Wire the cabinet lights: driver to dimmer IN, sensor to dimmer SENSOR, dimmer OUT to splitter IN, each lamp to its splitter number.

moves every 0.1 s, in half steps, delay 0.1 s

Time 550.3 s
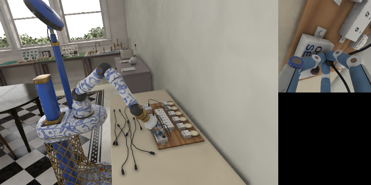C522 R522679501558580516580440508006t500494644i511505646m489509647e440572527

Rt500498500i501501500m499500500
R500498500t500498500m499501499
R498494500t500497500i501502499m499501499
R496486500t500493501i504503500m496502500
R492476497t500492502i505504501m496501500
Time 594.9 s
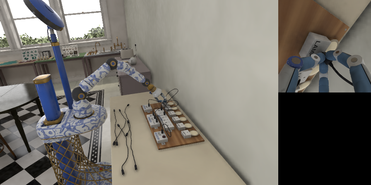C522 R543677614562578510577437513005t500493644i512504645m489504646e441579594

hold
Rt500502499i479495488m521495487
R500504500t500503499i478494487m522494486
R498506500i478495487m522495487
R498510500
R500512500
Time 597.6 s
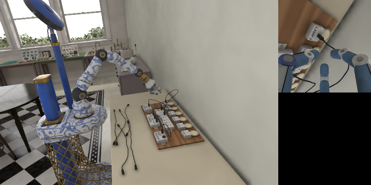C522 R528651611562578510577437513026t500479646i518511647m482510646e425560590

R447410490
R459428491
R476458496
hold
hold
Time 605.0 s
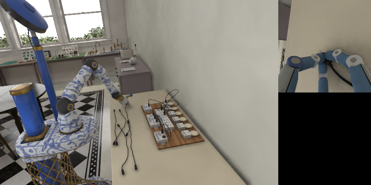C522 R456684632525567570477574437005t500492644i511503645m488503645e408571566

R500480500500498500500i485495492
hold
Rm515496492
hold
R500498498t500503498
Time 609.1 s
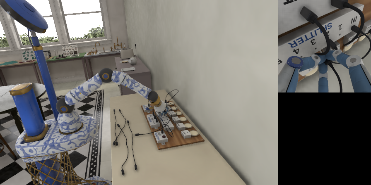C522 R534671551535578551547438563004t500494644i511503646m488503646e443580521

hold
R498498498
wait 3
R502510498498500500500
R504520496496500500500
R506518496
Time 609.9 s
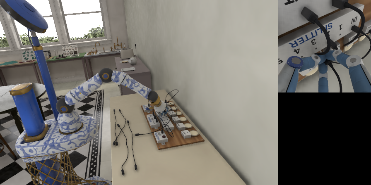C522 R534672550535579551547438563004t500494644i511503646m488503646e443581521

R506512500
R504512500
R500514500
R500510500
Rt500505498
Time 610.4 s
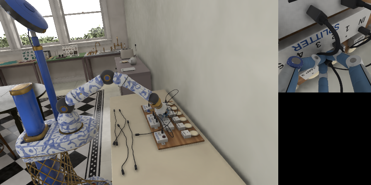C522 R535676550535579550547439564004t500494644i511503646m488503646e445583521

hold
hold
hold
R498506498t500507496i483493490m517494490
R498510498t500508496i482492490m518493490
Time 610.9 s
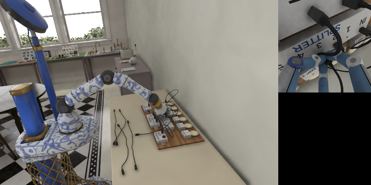C522 R535676550535579550547439564004t500494644i511504646m488503646e445584521

R498512498
R500514500t500507496i482492489
R500516502
R500518502
hold
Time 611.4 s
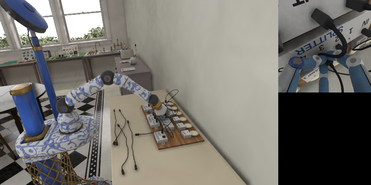C522 R535678550535579550546439564003t500496643i511504646m488504646e445584520

hold
hold
hold
R500504500t500503498i484493491m516493491
R500498500t500495501i492498495m508498495
Rt500487504i502503500m499503500
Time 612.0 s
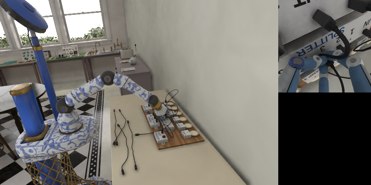C522 R535679550535579550546439564002t500497642i511504646m488504646e445585520

R498498500t500485504i505505501m496505501
R498492498t500485504i505506501m495506501
R496488496t500485505i504504501m496505501
R494480494t500487504m498502500
R493468489t500487503i502501500m498501500
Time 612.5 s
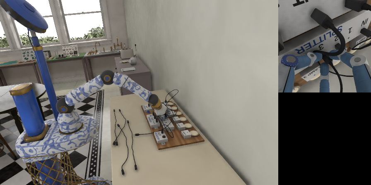C522 R535677549535579550547439564018t500486644i516509647m484509647e445583520

R485450479t500491502i502501500
R478434468e470452496
R471418460t500499500
R467410458t500503499
R469410456t500506499
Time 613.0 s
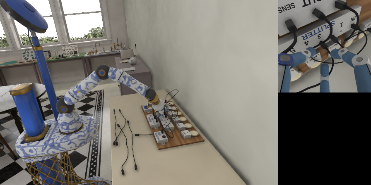C522 R530662543535579550546439564032t500471648i518511647m482511647e438572519

R471418458t500506499
R476430464t500504499
R480444473
R489468485
hold
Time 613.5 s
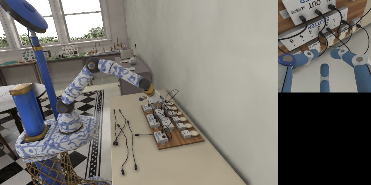C522 R523642533535579550546439564027t500478647i519511647m481511647e428560515

hold
hold
hold
B506500500
B514500500
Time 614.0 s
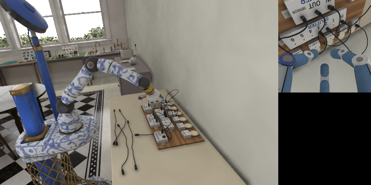C522 R522641532535579550546439564027t500478647i519511647m481511647e427560514

B520501500
B519501500
R498498500 B511501500
hold
hold
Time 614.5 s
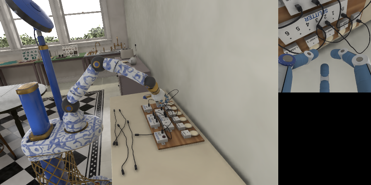C522 R531641534535579550547439564027t500478647i519511647m481511647e435560516

hold
hold
hold
hold
R477512484498504506500
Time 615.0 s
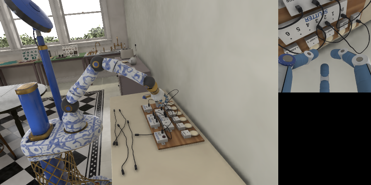C522 R530641534535579550546439564027t500478647i519511647m481511647e435560516

R456524469493510514500
R447526462484520529500
R446526464477528544500
R450526466472534552500
R450528466470536554500
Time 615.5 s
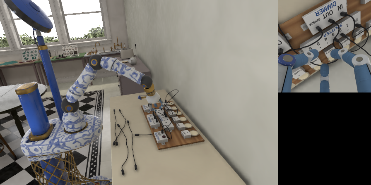C522 R518648525521591535569461561027t500478647i519511647m481511647e432558519

R450530466468538554500
R452532467468536554500
R452536469470536554500
R454540471470538556500e554574528
R456546473470538556500e561588520
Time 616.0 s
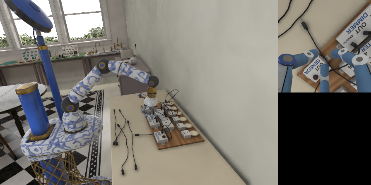C522 R503656515480598509592516536027t500478647i519511647m481511647e440567528

R459552477472534552500e560594508
R459562479475530546500
R463566483479526539500
R471562488488516523500
R478552492495506510500
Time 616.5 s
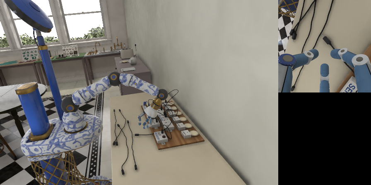C522 R492671510443582499582557502027t500478647i519511647m481511647e454590531

R488530499
hold
hold
hold
R484514505501508510500
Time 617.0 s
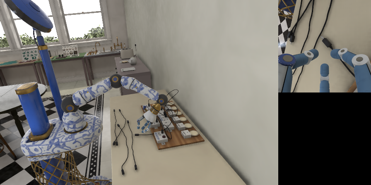C522 R490677509441581499581559501027t500478647i519511647m481511647e455594531

R467528508503516520500
R463536507502518526500
R470536506502518526500
R478532504501512518500
R488526503501506508500t500503500i497498500m503499500
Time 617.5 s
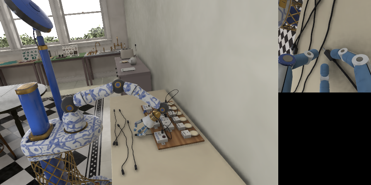C522 R483683511429570508569572493027t500478647i519511647m481511647e459603528

R494520502t500505500i495497500m505497500
R498516500t500505500
R500514500t500505500i495498500m504498500
R500516500t500505500i495499500m505499500
Rt500505500i495501501
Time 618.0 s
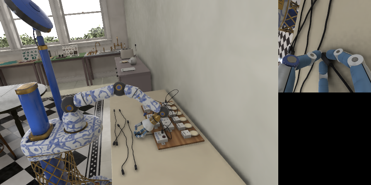C522 R481688512426567510566574491013t500485647i513503646m486504646e460607526

Rt500505500i500505501m500505501
Rt500503498i496504499m504504499
Rt500507496i490501496m510501496
Rt500510494i486498493m514498494
Rm514498494
Ri486498494
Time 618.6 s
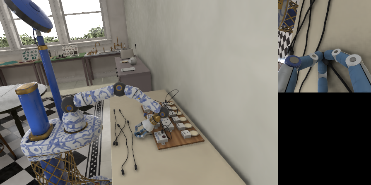C522 R481689512426567510566575491007t500488646i511501645m488501645e460608526

R500504500
R500494500
R498482500
R498468500t500506497i486496492m514496493
R500460500t500503498i485495491m515495492
R500464500t500503499e493480510
R500470500i485496492m515496492
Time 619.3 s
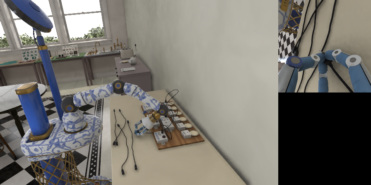C522 R481683512426567510566574491005t500492644i511502645m488503645e459603527

R500484500t500503499
hold
hold
Ri485497492
R502494500t500502499m516496492
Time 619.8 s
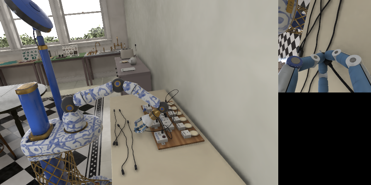C522 R481679512426567510566574491005t500492644i511502645m488503645e458601528

R514466505500500498500
R527434512501498492500m516497492
R539406517504490474500
R549388521509484457500
R562384528510480443500
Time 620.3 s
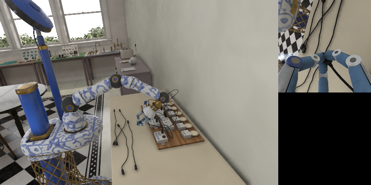C522 R488664514435576508576565496005t500492644i511503645m488503645e456593528

R574396531510478439500i484497492
R590414538512476437500t500501500e451434513
R599432543512476437500m516497492
R609450548513476435500
R613466550513476433500i484497491
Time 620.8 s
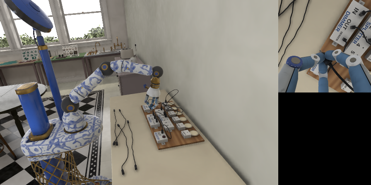C522 R512641524485598509597513519005t500492645i511503646m488503645e443572531

R617478550513476433500
R617488552513476433500
R616508554513476433500i484498491
R605534553512478439500m516498491e508510499
R577576540509484453500i483498491
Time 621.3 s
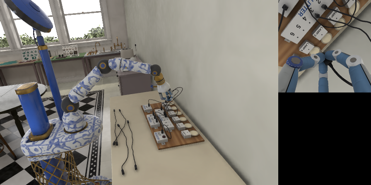C522 R541637537534591521584460536005t500492645i511503645m488503645e440568531

R546612523506492468500
R521620510
R508612503
R502592500500500498500m517497492
R500570498
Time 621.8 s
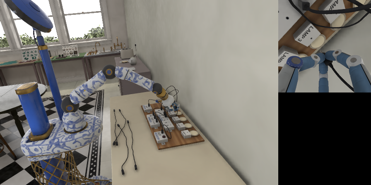C522 R554664544553580528569440540005t500492644i511503645m488504645e447577528

R498540498
Rm517497491
hold
hold
Rm518498491
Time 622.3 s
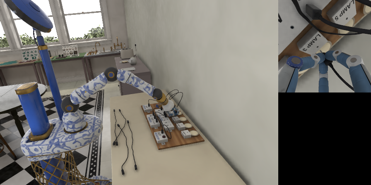C522 R554671544554579529569439540005t500492644i511504645m488504645e450581527

hold
Ri482497491
hold
hold
hold
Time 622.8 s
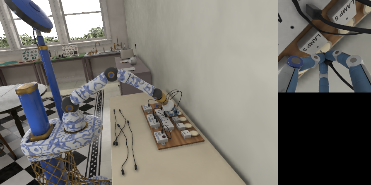C522 R554671544554579529569439540005t500492644i511504646m489504645e450581527

hold
Rm517497490
R500504500
R502514498504500498500
R502522498504500496500m517497491e509512489
R504518496i482497490
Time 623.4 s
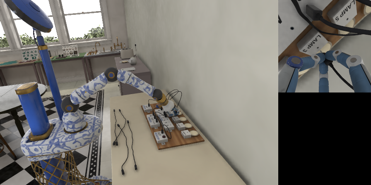C522 R554672544554579529568439539005t500492644i511504646m489504645e451582526

R504510500
R502510500
R500514498
hold
R500504500
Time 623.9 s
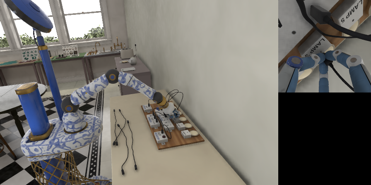C522 R555676543555578530568437539005t500493644i511504645m489504645e452584525

hold
hold
R500504498i479495488m521495488
R498508498t500502499i478495486m522494487
R498510500i478495487
